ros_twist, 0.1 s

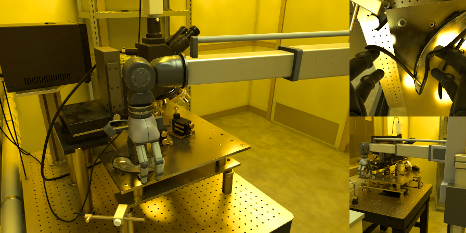R 306 953 1021, 0 0 -100, 100 -9 0, 74, tips 18 -46 147, 18 44 147, -18 44 147, -18 -45 147. Camera -242 1179 1406, 80 -46 -38, -51 -86 -1

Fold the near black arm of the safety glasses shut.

twist: {linear: {x: 0.005, y: 0.009, z: 0.000}, angular: {x: 0.00, y: 0.00, z: -0.23}}
gripper: {position: 0.067}
thumb: {thumb_x: 0.000, thumb_y: 0.012, thumb_z: 0.000}
index: {index_x: 0.000, index_y: -0.012, index_z: 0.000}
middle: {middle_x: 0.000, middle_y: -0.014, middle_z: 0.000}
ring: {ring_x: 0.000, ring_y: 0.016, ring_z: 0.000}
